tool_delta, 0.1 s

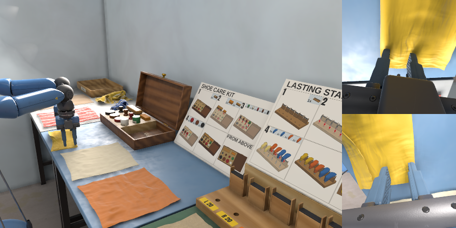R -452 529 1216, 0 100 0, 92 0 39, 32. L -527 531 1393, -1 100 0, -95 -1 -31, 32. Base. Camera 548, 0 31 95, 100 0 0

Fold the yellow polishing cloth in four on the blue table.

R500500501500500500492 L500500501500500500492 B500500500
